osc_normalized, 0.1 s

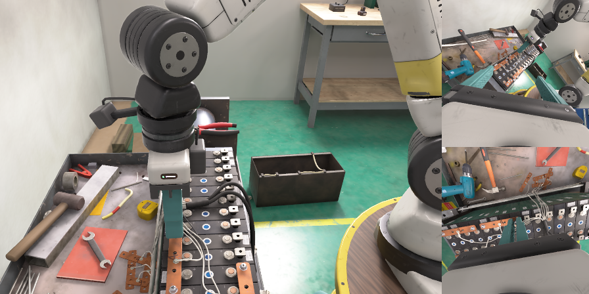R 503 -236 1023, 0 0 -100, -25 -97 0, 8. L 519 56 1165, -6 -82 -57, -89 -22 41, 110. Camera 583 141 1392, -31 -79 -52, -94 35 3

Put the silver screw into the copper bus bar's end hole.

[0.004, 0.000, -0.010, 0.000, 0.000, 0.000, 1.00, 0.000, 0.000, 0.000, 0.000, 0.000, 0.000, -1.00]
